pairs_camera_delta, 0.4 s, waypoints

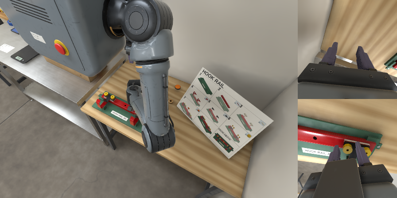R -68 60 1010, 1 59 81, 99 9 -7, 44. L -115 -287 1188, 0 59 81, -26 78 -57, 52. Base. Camera 917, -1 -59 -81

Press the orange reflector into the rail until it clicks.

R: position x=+23 y=-32 z=-11 rotation rx=+0.0 ry=+1.2 rz=+1.6
